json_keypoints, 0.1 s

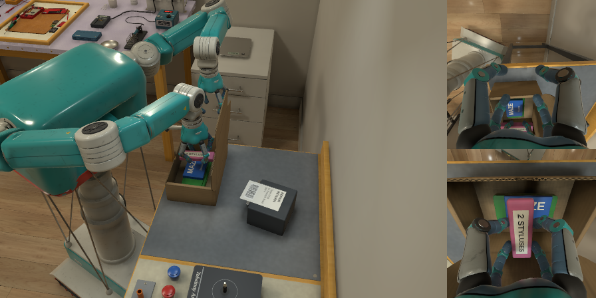R 377 138 900, 8 4 -100, 34 94 6, 47, tips 0 -30 122, 29 0 122, 0 30 122, -29 0 122. L 300 325 941, 7 4 -100, 34 94 6, 62, tips 0 38 123, 38 0 123, 0 -38 123, -38 0 123. Base. Camera 933 -542 1735, -41 61 -68, 82 57 0
{"right": {"points": [368.0, 133.7, 1019.3, 365.8, 106.7, 897.7, 388.8, 169.2, 901.7], "thumb": [0.0, -30.5, 122.2], "index": [28.6, 0.0, 121.9], "middle": [0.0, 29.7, 122.0], "ring": [-29.2, 0.0, 122.0]}, "left": {"points": [292.2, 320.5, 1060.8, 314.4, 363.2, 943.5, 286.3, 286.2, 938.8], "thumb": [0.0, 37.7, 123.1], "index": [37.7, 0.0, 122.9], "middle": [0.0, -37.7, 122.9], "ring": [-37.6, 0.0, 122.7]}, "base": [0.0, 0.0, 0.000]}

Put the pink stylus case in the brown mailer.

{"right": {"points": [373.6, 131.0, 999.6, 374.0, 110.9, 878.5, 391.9, 159.7, 881.6], "thumb": [0.0, -16.4, 117.2], "index": [7.6, 1.0, 113.8], "middle": [-2.0, 7.7, 113.0], "ring": [-7.1, 1.0, 113.0]}, "left": {"points": [292.5, 320.4, 1060.7, 314.7, 363.3, 943.4, 286.5, 285.9, 938.7], "thumb": [0.0, 37.6, 123.1], "index": [38.1, 0.0, 123.0], "middle": [0.0, -37.7, 123.0], "ring": [-37.3, 0.0, 122.9]}}
